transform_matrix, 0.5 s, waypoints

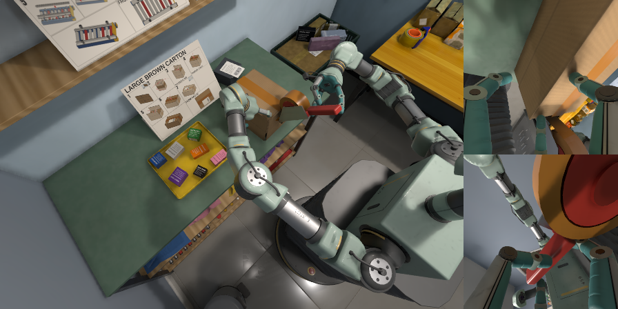R 449 -82 1151, -26 96 -11, -71 -27 -65, 82, tips 0 10 123, 36 38 147, -73 42 146. L 635 17 1007, 0 -49 -87, 87 -43 24, 103, tips 0 59 147, 52 -30 146, -51 -29 146. Base. Camera 290 422 1782, 32 -24 -91, -68 -73 -5
right matrix: 0.653 -0.709 -0.265 0.449 0.091 -0.274 0.957 -0.082 -0.752 -0.650 -0.114 1.151; gripper: 0.082; thumb: 0.000 0.010 0.123; index: 0.036 0.038 0.147; middle: -0.073 0.042 0.146
left matrix: 0.488 0.873 -0.002 0.635 0.760 -0.426 -0.491 0.017 -0.429 0.238 -0.871 1.007; gripper: 0.103; thumb: 0.000 0.059 0.147; index: 0.052 -0.030 0.146; middle: -0.051 -0.029 0.146
base: 0.000 0.000 0.000

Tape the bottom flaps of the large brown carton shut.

right matrix: 0.483 -0.830 -0.279 0.504 0.086 -0.272 0.958 -0.082 -0.871 -0.487 -0.060 1.171; gripper: 0.066; thumb: 0.000 0.025 0.105; index: 0.031 0.010 0.146; middle: -0.070 0.029 0.149
left matrix: 0.491 0.871 -0.001 0.635 0.763 -0.431 -0.481 0.017 -0.419 0.236 -0.877 0.999; gripper: 0.102; thumb: 0.000 0.061 0.146; middle: -0.042 -0.036 0.147
